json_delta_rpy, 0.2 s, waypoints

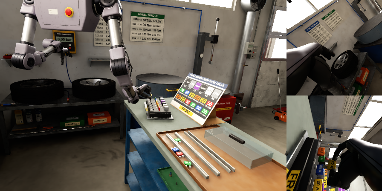R 321 -452 102, 30 -85 -43, 93 15 34, 14, tips 16 26 109, 22 64 110, 5 45 63, -12 43 56, -28 40 51. L 408 288 310, 47 8 -88, -88 10 -46, 96, tips 15 12 123, 26 -105 124, 5 -106 125, -16 -106 122, -40 -102 103. Base. Camera -1004 -588 508, 94 14 -29, 17 -98 5

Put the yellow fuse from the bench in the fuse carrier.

{"right": {"position": {"x": 0.0, "y": -0.5, "z": -13.3}, "rotation": {"roll": 0.2, "pitch": 0.5, "yaw": 0.1}, "grip": 0.00, "thumb": {"thumb_x": 3.5, "thumb_y": 21.1, "thumb_z": -10.0}, "index": {"index_x": -1.9, "index_y": -19.5, "index_z": -11.6}, "middle": {"middle_x": 0.0, "middle_y": -0.2, "middle_z": 1.3}, "ring": {"ring_x": 0.1, "ring_y": 0.0, "ring_z": -0.1}, "little": {"little_x": 0.4, "little_y": -0.5, "little_z": 0.3}}, "left": {"position": {"x": 0.2, "y": -0.1, "z": 0.0}, "rotation": {"roll": 0.2, "pitch": 0.5, "yaw": -0.4}}, "base": {"forward": -0.2, "left": -0.2, "turn_left": 0.0}}
